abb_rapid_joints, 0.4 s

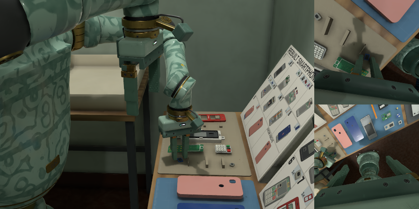R joints 128 23 -94 102 -100 111 -137, 432 -58 308, 0 0 -100, 0 -100 0, 110. L joints 92 51 -106 117 100 -86 39, 426 224 19, 0 0 -100, -82 -57 0, 21. Torso joints 265. Base. Camera 674 -682 575, -30 87 -39, 95 32 -2
T_ROB_R: MoveAbsJ [128.5,22.7,-94.0,102.5,-99.7,111.3,-137.1], vmax, fine, tool0;
T_ROB_R: g_MoveTo 110.0;
T_ROB_L: MoveAbsJ [92.2,51.5,-105.7,117.0,99.7,-86.5,38.8], vmax, fine, tool0;
T_ROB_L: g_MoveTo 20.8;
Set_torso [264.6];
Set_base [0.0,0.0,0.0];

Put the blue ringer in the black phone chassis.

T_ROB_R: MoveAbsJ [128.5,22.7,-94.0,102.4,-99.7,111.3,-137.2], vmax, fine, tool0;
T_ROB_L: MoveAbsJ [91.1,51.2,-105.8,116.1,98.6,-85.6,37.8], vmax, fine, tool0;
Set_base [0.1,0.0,0.0];
